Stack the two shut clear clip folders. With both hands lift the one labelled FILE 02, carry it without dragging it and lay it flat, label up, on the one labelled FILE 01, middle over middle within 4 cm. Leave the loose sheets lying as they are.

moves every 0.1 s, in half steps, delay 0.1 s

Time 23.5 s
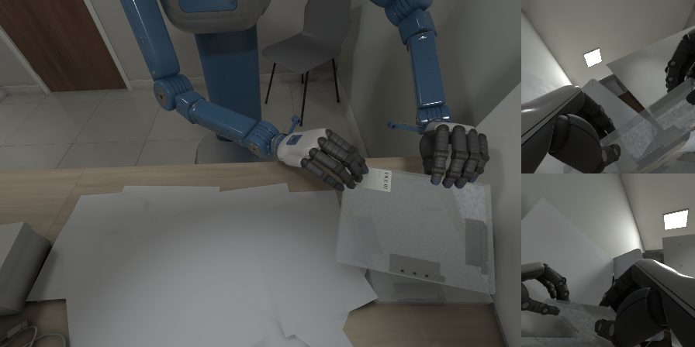C550 R552623351578537450516410459014t522545677i531581678m506580678r482577673l461578655e412630460 L598623345470534411511594532013t523451676i530416678m506417678r482418673l461419655e620581506

R496530501 L502528501
L499518502
R492506502i499488495
Re505500503 L499500502500498498500
R492500502501498506500t496517495i499493498m500495498r500499500 L498500500504498499500t498487496i499510496m500504498r500501500
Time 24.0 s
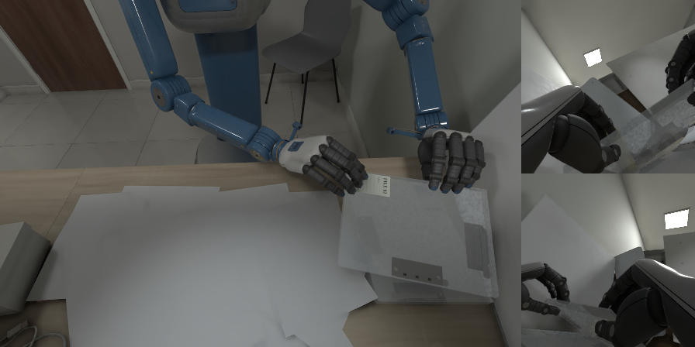C550 R552628351579537450516410459014t521544677i531580678m506580678r482578673l461578655e412629459 L599627345471533410511594531013t523451676i530417678m506417677r482419673l461419655e618584505

R497498503505496513500t499503500i500499500m500499500r500499500 L498498500514496497500t500498500i500502500m500501500r500501500
R499496504507494521500t500499500i501500500m500501500r500501500l500501500 L498498500521496495500t500501500i500499500m500499500r500499500l500499500
R499498506507494523500i500501500 L497500503523494493500
R501500506507494523500t499501499i500501500m500501500r500502500l500502500 L495504503523494493500t500499499i500498500m500499500r500498500l500498500
R503502505505494523500t499501499i500501500m500501500r500502500l500502500 L495504503523494495500t500499499i500498500m500498500r500498500l500498500
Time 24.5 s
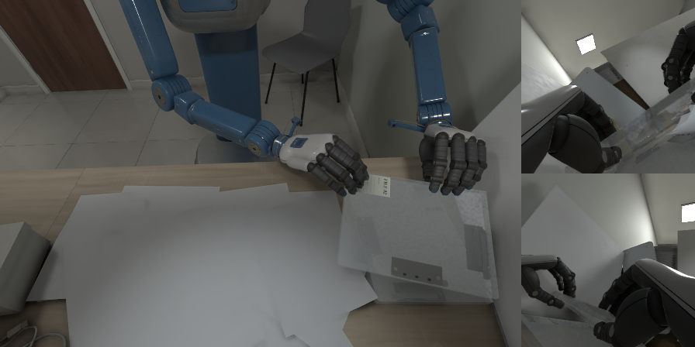C550 R553629352573551455531416456020t522539678i531582678m506581678r482579673l461579655e412629459 L599628345476549416514587547018t523455677i530416678m506416677r482417673l461418655e622577508

R507502504506492525500t499499499i500504500m500505500r500505500l500504500 L494504501523496495500t500502499i500495500m500496500r500496500l500496500
R507502504508492525500t499498499i500512500m500509500r500510500l500509500e504486466 L494504501523496495500t499506499i500489500m500490500r500490500l500491500
R509502504507494523500t499497498i499513499m500511499r501510499l500509500e501480459 L496502499523494493500t499511500i500487500m500489500r500489500l499486500
R509504502505494523500t499494498i499518500m500514500r500511500l499516500e496476449 L496504499523494495500t499514500i500489500m500488500r500488500l501488500
R509502502505494523500t500491499i500512500m500513501r500512500l500516500e495470442 L496504499523496495500t500511501i500491500m500489501r500487500l501486500
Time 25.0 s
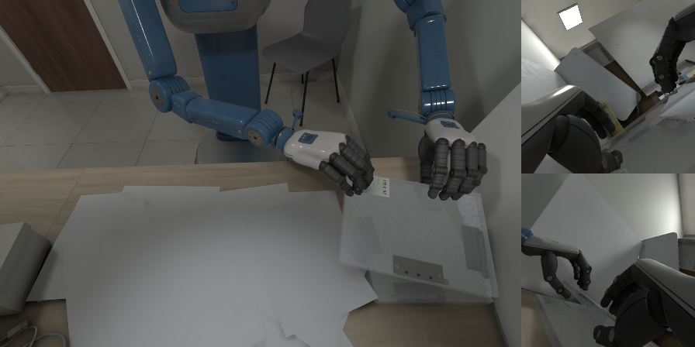C550 R555631352563568463551427454040t521533676i530596677m506594677r483592672l460593655e412626451 L599631345482567428515574565044t521467676i530401678m506403677r482404673l461403655e625570508

R507506504505494523500t500488499i500510501m500512501r500513501l501514500e493464436 L496506499523496495500t500509500i500491500m500489500r500487500l500485500
R509506504505494523500t501486499i500508500m500510500r500514500l501513500e492458430 L497506497523494493500t500508500i500490500m500490500r500488500l499486500
R509506504507492523500t501485499i500508500m500510500r500513500l500512500e494452423 L497506497523494493500t500510500i499490500m500490500r500490500l500489500
R511504504507492523500t501485499i500509500m500510500r500512500l500512500e496444421 L497506495521494495500t500509500i499491500m500491500r500491500l500492500
R511502502505494523500t500488500i500508500m500508500r500509500e500436420 L496502493521494495500i500494500l500494500
